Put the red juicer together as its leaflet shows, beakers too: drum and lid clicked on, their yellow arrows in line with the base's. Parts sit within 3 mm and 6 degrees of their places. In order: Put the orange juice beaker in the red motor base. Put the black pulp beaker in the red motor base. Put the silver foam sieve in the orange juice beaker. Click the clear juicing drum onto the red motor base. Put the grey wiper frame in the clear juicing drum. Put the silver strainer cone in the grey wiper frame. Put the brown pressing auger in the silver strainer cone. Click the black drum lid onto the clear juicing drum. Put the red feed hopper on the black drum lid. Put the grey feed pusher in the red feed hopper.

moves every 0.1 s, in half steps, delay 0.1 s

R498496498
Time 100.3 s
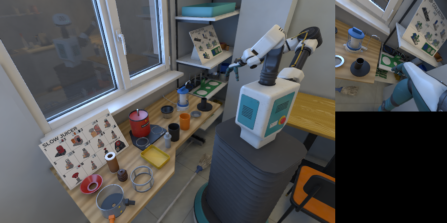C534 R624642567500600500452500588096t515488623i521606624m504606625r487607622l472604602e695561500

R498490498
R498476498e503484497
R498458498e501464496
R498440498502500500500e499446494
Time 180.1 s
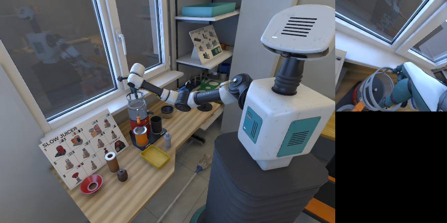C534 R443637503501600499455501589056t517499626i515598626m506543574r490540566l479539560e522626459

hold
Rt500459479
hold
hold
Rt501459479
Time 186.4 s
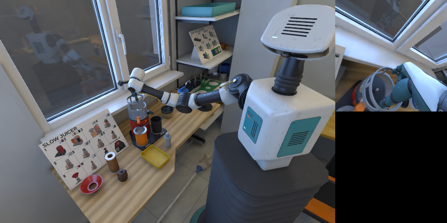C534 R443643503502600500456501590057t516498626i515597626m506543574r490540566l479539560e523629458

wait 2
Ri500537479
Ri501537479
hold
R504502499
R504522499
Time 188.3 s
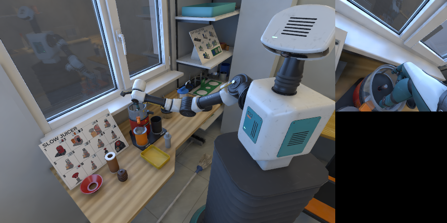C534 R443660503502600500456500590056t517499626i516598626m506543574r490540566l479539560e528635457

R502498498
hold
Ri500538479
hold
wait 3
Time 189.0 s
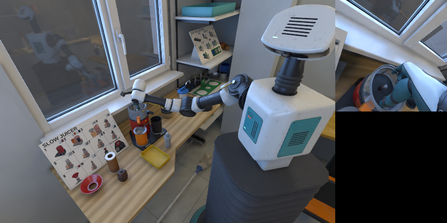C534 R443660503501600501456500590057t516498626i515597626m506543574r490540566l479539560e528635457

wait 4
Rt500460481
hold
Ri501537480
Rt500460481
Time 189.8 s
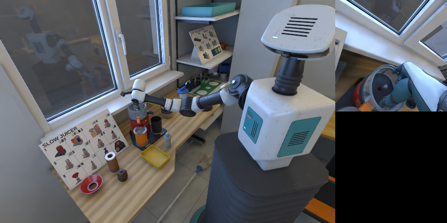C534 R443660503502600500456500590056t516499626i515597626m506543574r490540566l479539560e528635457

hold
Rt500460480
Rt500460480
hold
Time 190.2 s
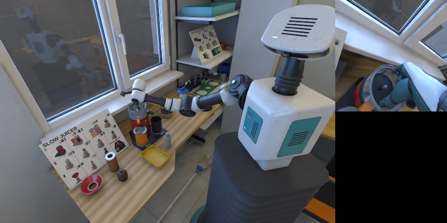C534 R443660503502600500456501590056t516499626i516597626m506543574r490540566l479539560e528635457

Rt500459479
hold
Ri500536480
Rt500460480i500537480
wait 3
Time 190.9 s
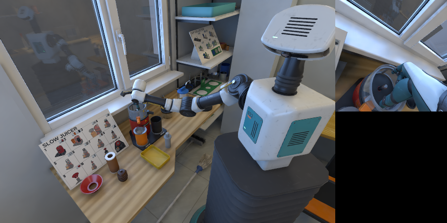C534 R443660503501600501456500590057t516498626i516597626m506543574r490540566l479539560e528635457

Rt500461481i499537480
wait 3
Ri500537480
hold
hold
Rt499461481
Rt499486495i500511496
Rt499501498i500494499
R502496498t499504498i500492499
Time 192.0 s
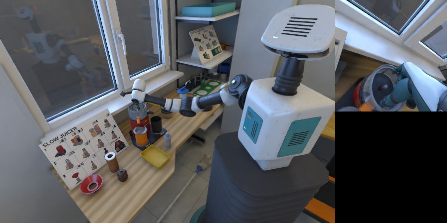C534 R443660503501600500456500590056t516499626i515597626m506543574r490540566l479539560e528635457

Rt499508499i500492499
Rt500509501i500495501r500500499
Rt501524499i501479499m500500497r500500497l500500498
Rt500507500i500493500m500500499r500500499l501500500
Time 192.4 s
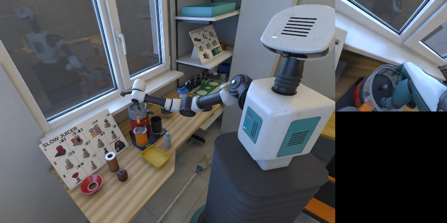C534 R443660503502600500456500590045t515506624i515588626m506543574r490540566l479539560e528635457

Rt500497499i500502499m500500501r500500501l500500501
R504476499t499492500l500500501
R504444499t500495500
R520422511500506502500
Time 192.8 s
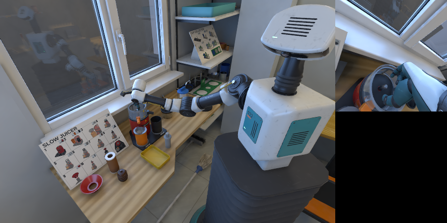C534 R443660503502600500456500590037t515511624i515583625m506543574r490540566l479539560e528635457

R546426531499516504500i500501500
R574450555500524502500
R589480571500526502500
R590512574500526500500
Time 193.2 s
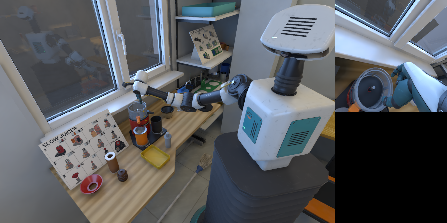C534 R450647509500600500464500593039t515509624i515584625m506543574r490540566l479539560e531631465

R584538572500526500500
R577556568498528500500
R573566568498530500500
R569572565500530500500
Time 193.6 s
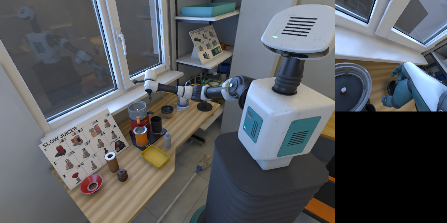C534 R466653523500600500481500598039t515509624i515584625m506543574r490540566l479539560e548626480

R568578564500528498500
R566580562500528500500
R566582564500530500500
R564580562502530500500
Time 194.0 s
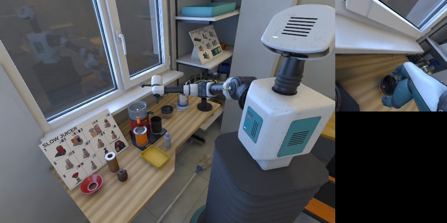C534 R478667535500600500498500600039t515509624i515584625m506543574r490540566l479539560e557623485

R563584559502532500500
R554576551502526498500
R543572538500516498500
R528550521
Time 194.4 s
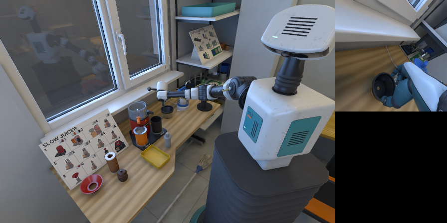C534 R491685549500600500520500598039t515509624i515584625m506543574r490540566l479539560e557629482

R515524507502502500500
R504500499
hold
R501496494500500500500
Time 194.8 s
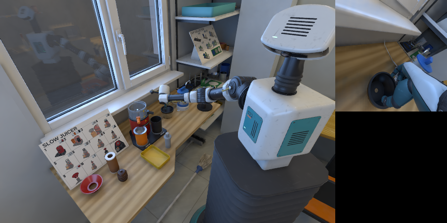C534 R494692552500600500523500597039t515509624i515584625m506543574r490540566l479539560e555631479

R501500496
R501514496
R501528496
R501536496
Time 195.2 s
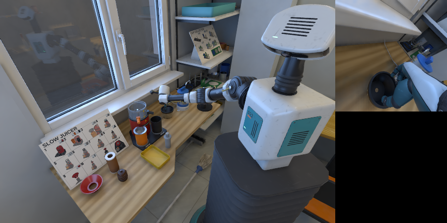C534 R494693552500600500523500597039t515509624i515584625m506543574r490540566l479539560e554632479

R501532496
R503518497
R503506497
hold
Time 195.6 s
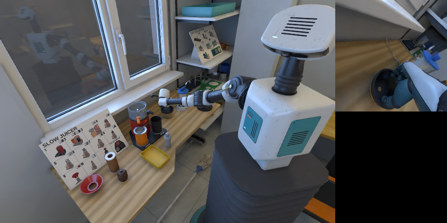C534 R494700552500600500523500597039t515509624i515584625m506543574r490540566l479539560e549635475

hold
R503494497
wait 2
R505492495
hold
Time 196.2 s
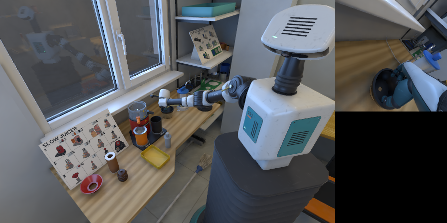C534 R494700552500600500523500597039t515509624i515584625m506543574r490540566l479539560e549635474

hold
hold
Rt500493500i500507500
Rt500483500i500515500
Rt500481499i500516499
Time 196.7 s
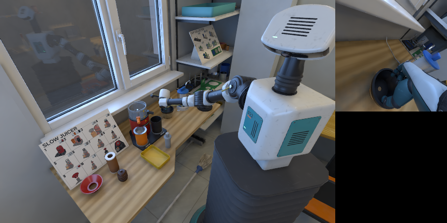C534 R494700552500600500523500597042t515508624i515586625m506543574r490540566l479539560e550635475

Rt500480497i500517498
Rt500477494i500523494
Rt500474492i501526492
Rt499471490i500529490
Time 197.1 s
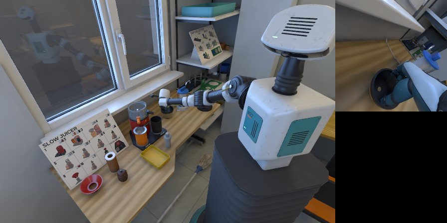C534 R494700552500600500523500597046t516505627i515588628m506543574r490540566l479539560e550635475

Rt499468490i500530491
Rt501466489i500530492
Rt500465489
Rt500464487i500531491
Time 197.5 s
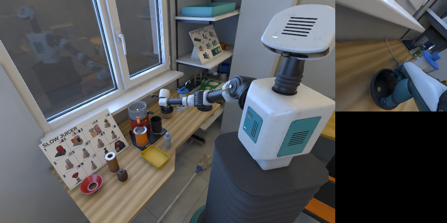C534 R494700552500600500523500597046t516504626i516587627m506543574r490540566l479539560e550635475

Rt500463485i500533490
Rt499461483
Rt498460482i499535490
Rt498458480i499536489
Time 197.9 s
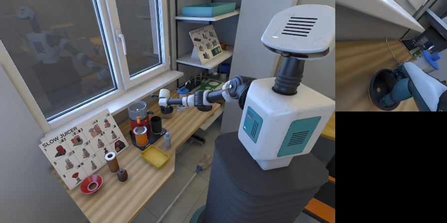C534 R494700552500600500523500597048t517501627i516585627m506543574r490540566l479539560e550635475

Rt499457479i499537488
Ri500539487
Rt500458480
Rt500459480i500542487
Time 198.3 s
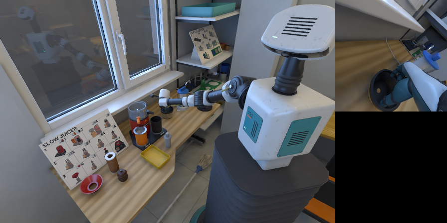C534 R494700552500600500523500597048t516500626i516583626m506543574r490540566l479539560e550635475

hold
Rt500459481i500543487
Ri500543486
R503494497t501458480i501543485
R502482498i501543485
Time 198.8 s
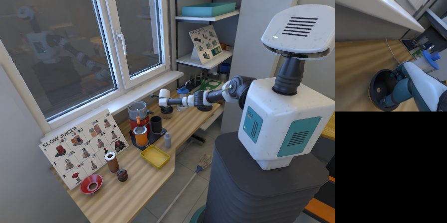C534 R494700552500600500523500597048t516501626i516584627m506543574r490540566l479539560e550635475

R501466496i501545485
R503454497i500546484
R503454497
R503468497t498456479i500547480
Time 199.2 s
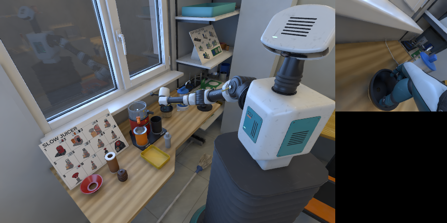C534 R494696552500600500523500597048t518501626i516585627m506543574r490540566l479539560e553633478

Ri500549478
hold
hold
hold
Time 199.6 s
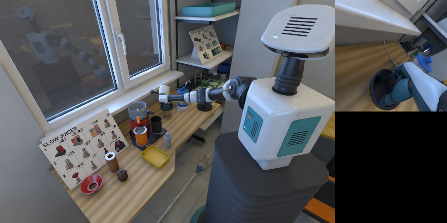C534 R494692552500600500523500597047t517502627i516586628m506543574r490540566l479539560e555632479

R503494497
hold
Rt499456480
hold
Rt498456480
Ri500547478
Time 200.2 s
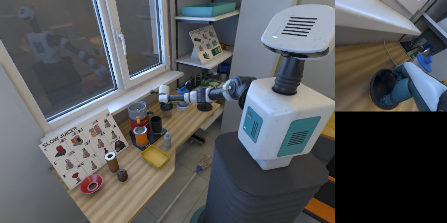C534 R494692552500600500523500597047t517503627i516587628m506543574r490540566l479539560e555632479

Rt498455479
hold
Rt499455479
hold
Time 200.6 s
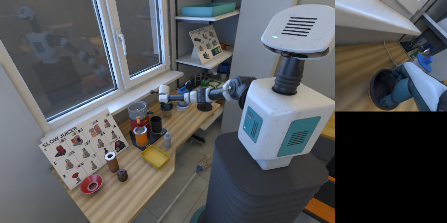C534 R494692552500600500523500597047t516502627i516586628m506543574r490540566l479539560e555632479

hold
hold
Rt499456479
hold
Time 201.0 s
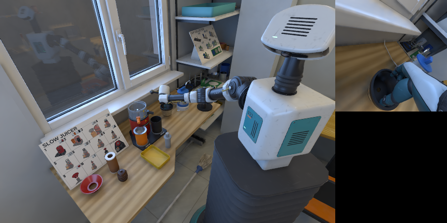C534 R494692552500600500523500597048t516502627i516585628m506543574r490540566l479539560e555632479

hold
hold
hold
hold
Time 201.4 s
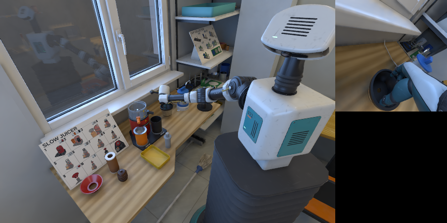C534 R494692552500600500523500597048t517501626i516585628m506543574r490540566l479539560e555632479

hold
hold
hold
hold
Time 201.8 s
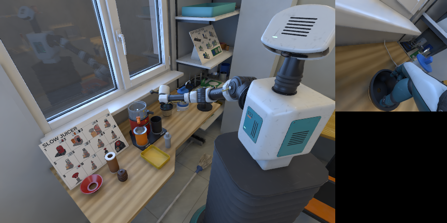C534 R494692552500600500523500597048t517501626i516585628m506543574r490540566l479539560e555632479

hold
hold
hold
hold
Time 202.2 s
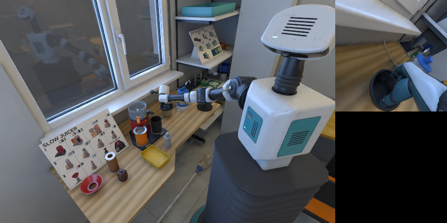C534 R494692552500600500523500597048t517501626i516584628m506543574r490540566l479539560e555632479

hold
hold
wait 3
Rt498457479
hold
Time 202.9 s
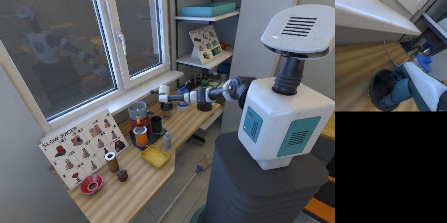C534 R494692552500600500523500597048t517500626i516584628m506543574r490540566l479539560e555632479

hold
Ri501550478
hold
hold
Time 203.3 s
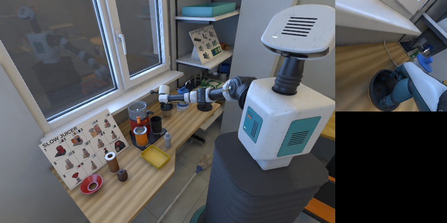C534 R494692552500600500523500597049t516500626i516584628m506543574r490540566l479539560e555632479

hold
Rt499459479
hold
hold
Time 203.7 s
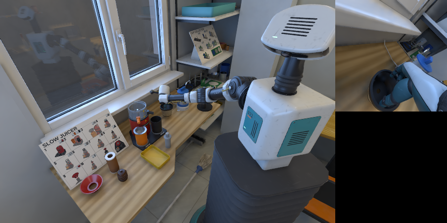C534 R494692552500600500523500597049t517499626i516583628m506543574r490540566l479539560e555632479

Rt498460480
hold
R495478493
R481450485500496500500t499460481i500551478
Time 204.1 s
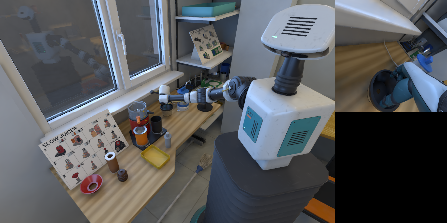C534 R494692552500600500523500597049t516499626i516583628m506543574r490540566l479539560e555632479

R466422480500490500500t499461481
R453408473500482500500i499551477
R446402467500474500500t499460481
R440400464500468500500
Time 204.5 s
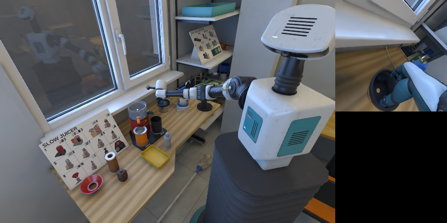C534 R488681549500600500518500598048t516500626i516584628m506543574r490540566l479539560e555628482

R440400464500464500500t499460482
R438398466500464502500
R436398465502466502500i501549478
R437398463500468500500
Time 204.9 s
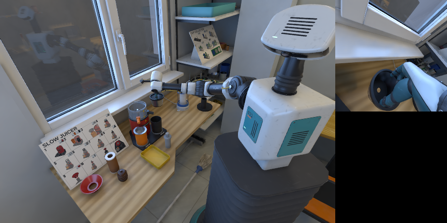C534 R474660542500600500492500600048t516502626i515585628m506543574r490540566l479539560e553622484

R435398461500468500500t500458481
R435398461500468500500t499458481
R435402459502466500500
R438404455502464500500
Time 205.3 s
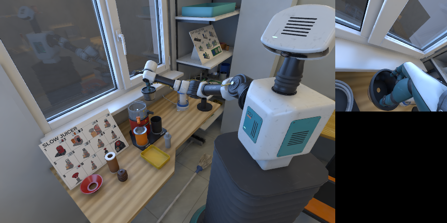C534 R462641535500600500471500596048t517501626i516585628m506543574r490540566l479539560e541620480

R439408451502462500500t499458480
R442412448500460500500
R446428439500460500500i500549477
R451444425502460502500t498458480
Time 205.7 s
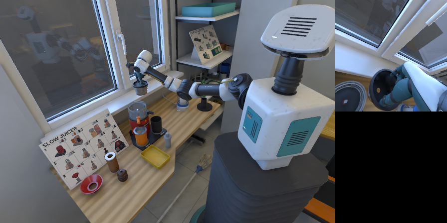C534 R449624526500600501448499585048t517501627i516585628m506543574r490540566l479539560e527615471

R465476418502460502500i500549477
R483506420500460502500
R497536432500458500500
R503556443500458500500
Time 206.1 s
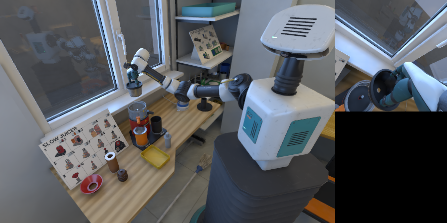C534 R443621511499600501427498568048t516501627i516585628m506543574r490540566l479539560e523616467

R503568460500464500500
R503572478500472500500
R502572490500482500500
R503568497
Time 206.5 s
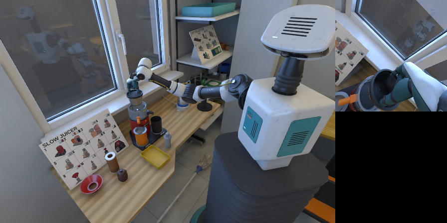C534 R443635504499600502413498550048t516501627i516585628m506543574r490540566l479539560e533623472

R505554497
Rt499458480
R504504499
R502494498
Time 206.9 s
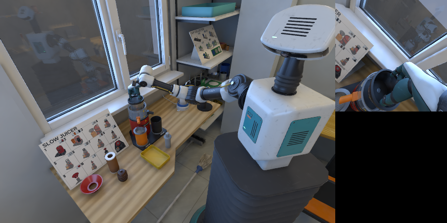C534 R443644504499600502412498548048t517501627i516585628m506543574r490540566l479539560e538626474

Rt499458481i501549478
Rt499459481
hold
R502496498t498461482
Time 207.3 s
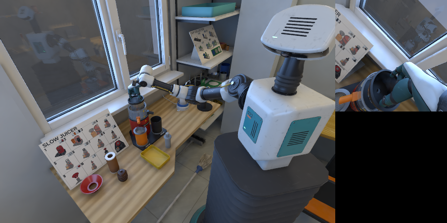C534 R443644504499600502412498548049t517500626i516583628m506543574r490540566l479539560e538626474

Rt497462482
R502496498
R502496498t497462482
hold
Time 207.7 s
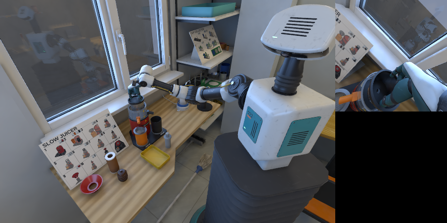C534 R443644504499600502412498548049t516499626i516583628m506543574r490540566l479539560e538626474

Rt497463483
hold
Ri500551477
Rt498463483
Rt498463483
hold
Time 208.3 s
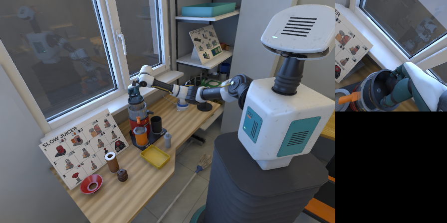C534 R443644504499600502412498548048t515501626i515585628m506543574r490540566l479539560e538626474

hold
hold
Ri501548478
Rt499461483
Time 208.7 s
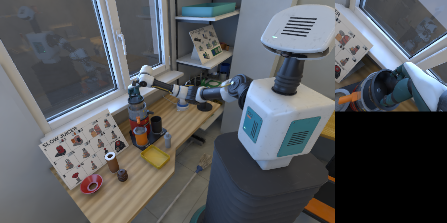C534 R443644504499600502412498548048t515502627i515586628m506543574r490540566l479539560e538626474

hold
Rt500461483
hold
hold
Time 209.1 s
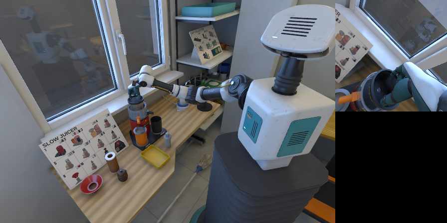C534 R443644504499600502412498548047t516502627i516586628m506543574r490540566l479539560e538626474

Rt499461483
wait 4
Rt499460483
hold
hold
hold
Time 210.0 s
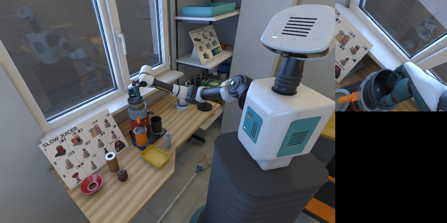C534 R443644504499600502412498548047t517503627i516587628m506543574r490540566l479539560e538626474

hold
Rt498458482
hold
Rt498458481
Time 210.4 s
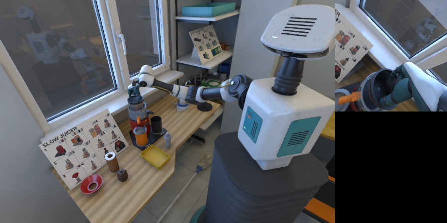C534 R443644504499600502412498548047t517503627i516587628m506543574r490540566l479539560e538626474

Rt498457481
hold
hold
hold
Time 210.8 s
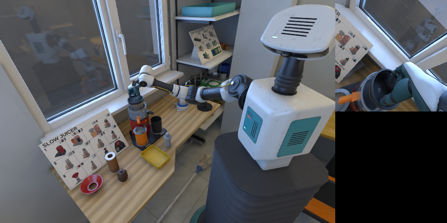C534 R443644504499600502412498548047t516503627i516587628m506543574r490540566l479539560e538626474

Rt498458481
hold
Rt498458481
hold
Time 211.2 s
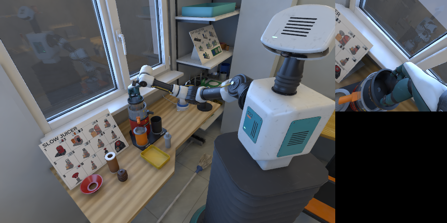C534 R443644504499600502412498548047t516503627i516587628m506543574r490540566l479539560e538626474

Rt499458481
hold
Rt499458482
hold
hold
